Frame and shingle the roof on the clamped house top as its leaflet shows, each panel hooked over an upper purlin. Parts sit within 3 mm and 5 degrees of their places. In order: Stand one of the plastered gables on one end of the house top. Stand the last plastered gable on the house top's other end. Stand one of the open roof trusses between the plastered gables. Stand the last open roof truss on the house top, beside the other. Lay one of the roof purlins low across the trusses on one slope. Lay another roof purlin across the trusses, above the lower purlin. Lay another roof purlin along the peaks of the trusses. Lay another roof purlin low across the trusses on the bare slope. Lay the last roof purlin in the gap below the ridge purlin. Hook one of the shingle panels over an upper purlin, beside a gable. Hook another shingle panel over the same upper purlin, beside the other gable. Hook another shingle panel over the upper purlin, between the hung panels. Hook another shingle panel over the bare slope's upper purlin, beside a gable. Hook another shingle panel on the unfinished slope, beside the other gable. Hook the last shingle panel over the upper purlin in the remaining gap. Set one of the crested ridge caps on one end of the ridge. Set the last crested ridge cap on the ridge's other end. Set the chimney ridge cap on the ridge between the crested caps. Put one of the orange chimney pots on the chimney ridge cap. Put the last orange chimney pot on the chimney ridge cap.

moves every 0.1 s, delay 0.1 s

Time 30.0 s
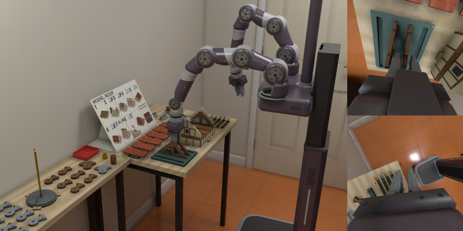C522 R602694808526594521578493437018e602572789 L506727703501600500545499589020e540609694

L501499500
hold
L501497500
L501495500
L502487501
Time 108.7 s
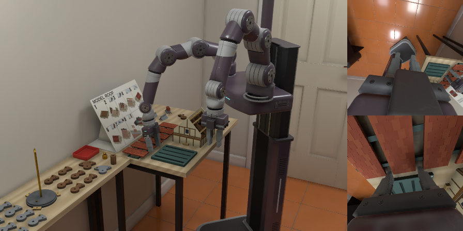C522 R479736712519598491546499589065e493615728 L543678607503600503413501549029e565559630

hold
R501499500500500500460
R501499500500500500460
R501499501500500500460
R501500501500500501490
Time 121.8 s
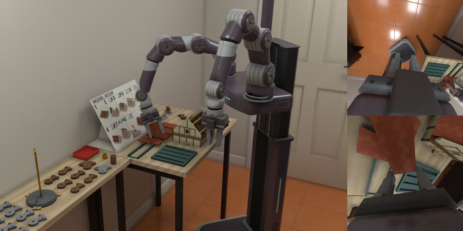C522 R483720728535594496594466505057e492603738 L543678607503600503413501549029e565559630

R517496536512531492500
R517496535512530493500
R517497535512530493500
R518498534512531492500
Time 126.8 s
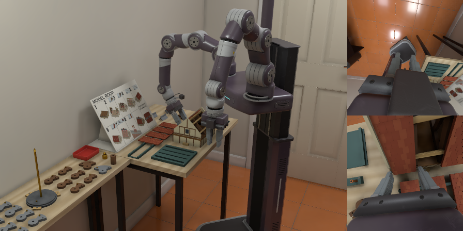C522 R517728779548583473454498411066e499611790 L543678607503600503413501549029e565559630

R498498500500499502500
R493494503500498502500
R487490503498493503500
R482487501495485505500
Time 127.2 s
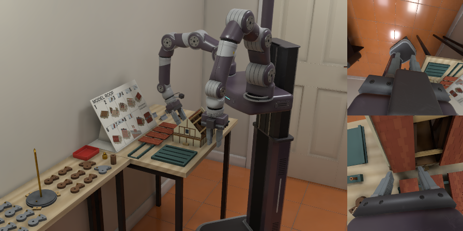C522 R514726780547584474458495409066e499609789 L543678607503600503413501549029e565559630

R481488496492478507500
R484491492490473508500
R486493489490471509500
R488495487490471509500
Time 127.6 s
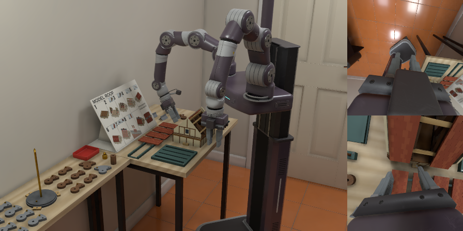C522 R507722777546587480495480402066e497605783 L543678607503600503413501549029e565559630

R489496485490471508500
R489498485490471508500
R490498485490471508500
R490498484490471508500
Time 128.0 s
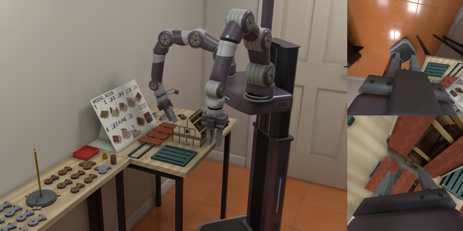C522 R502721771543589486538468413066e494602775 L543678607503600503413501549029e565559630

R489499483490470508500
R489499483490470508500
R489499483490471508500
R490500482490471507500
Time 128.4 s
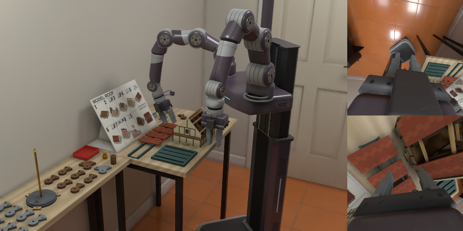C522 R497721764538592491574464443066e493601767 L543678607503600503413501549029e565559630

R490500482491470507500
R489500482491470507500
R489501481491470507500
R489501481491471507500
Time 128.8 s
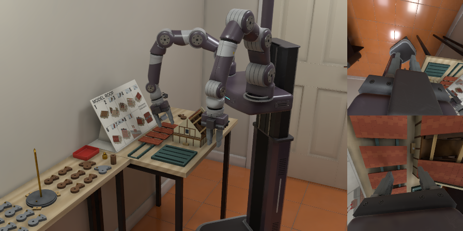C522 R492721756532594494593467485066e493600759 L543678607503600503413501549029e565559630

R489501481491470507500
R489501481491470507500
R489502481492470507500
R489502481492470507500
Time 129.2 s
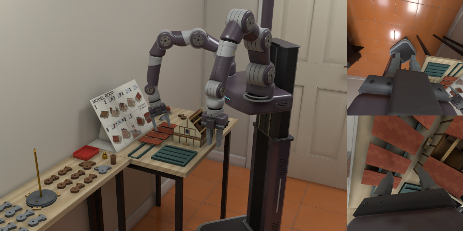C522 R487722748526597495593477530066e493600752 L543678607503600503413501549029e565559630

R490503480492469507500
R489504480493470507500
R490505481493470507500
R490507481493470507500
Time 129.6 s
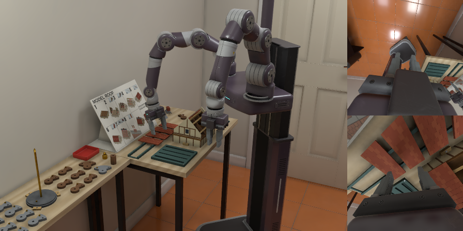C522 R483724739519598495572490569066e493602746 L543678607503600503413501549029e565559630

R491508484494473506500
R494508488496478505500
R496506492498486503500
R498502497499494502500
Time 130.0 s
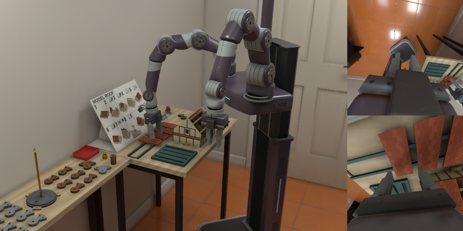C522 R480728734515599494546499589066e493605742 L543678607503600503413501549029e565559630

hold
R501499501
hold
R501504500
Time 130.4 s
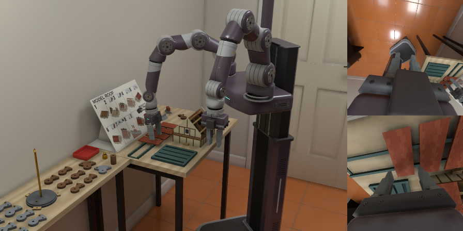C522 R479728733514599494545499589066e493605742 L543678607503600503413501549029e565559630

R501513500499501499500
R501516500
R500512500
R500507500
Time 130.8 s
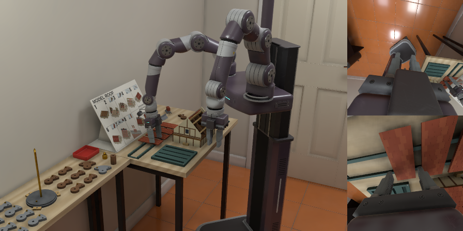C522 R479733733515599493546500589066e492610742 L543678607503600503413501549029e565559630

R501505501
R501503501
hold
hold
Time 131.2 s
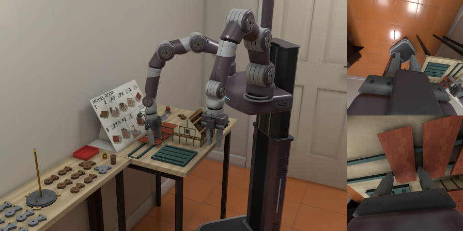C522 R479735733515599493546500589066e492612742 L543678607503600503413501549029e565559630

R501499500
hold
R501499500500500500460
R501499501500500500460
R501499501500500500460
R501499501500500500490
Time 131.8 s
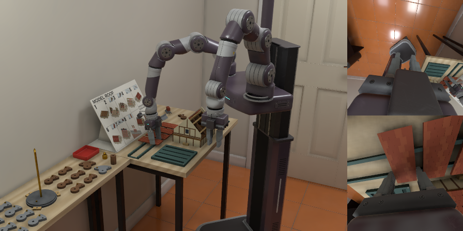C522 R480735733515599493546500589057e492612742 L543678607503600503413501549029e565559630

R500498500500500500490
R500495500500500500490
R502488502500503500500
R504481504501509498500
R506478508503517496500
